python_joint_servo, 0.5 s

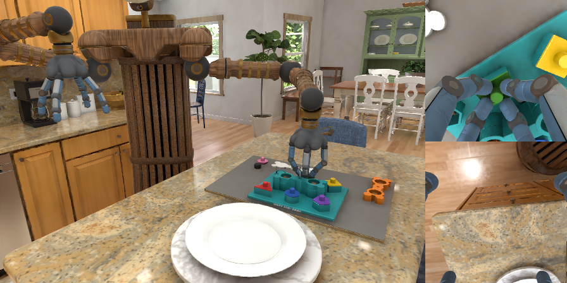R joints 47 105 -75 117 110 -96 -18, 569 -146 352, 0 0 -100, 0 100 0, 195, tips 0 -110 179, 109 0 179, 0 109 179, -109 0 179. L joints 94 87 -98 102 85 -82 -102, 508 676 76, -1 0 -100, 35 94 0, 21, tips 0 21 179, 21 0 179, 1 -20 179, -20 0 179. Torso joints 393. Base. Camera 1551 345 543, -95 -2 -31, -1 100 -3
right.servo_j([0.829, 1.833, -1.304, 2.038, 1.923, -1.678, -0.307])
right.gripper.move(0.195)
right.move_thumb(0.000, -0.110, 0.179)
right.move_index(0.109, 0.000, 0.179)
right.move_middle(0.000, 0.109, 0.179)
right.move_ring(-0.109, 0.000, 0.179)
left.servo_j([1.637, 1.521, -1.719, 1.776, 1.487, -1.436, -1.776])
left.gripper.move(0.021)
left.move_thumb(0.000, 0.021, 0.179)
left.move_index(0.021, 0.000, 0.179)
left.move_middle(0.001, -0.020, 0.179)
left.move_ring(-0.020, 0.000, 0.179)
torso.move(0.393)
base.move(0.000, 0.000, 0.000)

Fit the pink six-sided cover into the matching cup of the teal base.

right.servo_j([0.829, 1.837, -1.298, 2.033, 1.929, -1.682, -0.309])
left.servo_j([1.643, 1.579, -1.663, 1.793, 1.554, -1.478, -1.774])
left.gripper.move(0.027)
left.move_thumb(0.000, 0.024, 0.179)
left.move_index(0.024, 0.000, 0.179)
left.move_middle(0.001, -0.024, 0.179)
left.move_ring(-0.023, 0.000, 0.179)
torso.move(0.389)
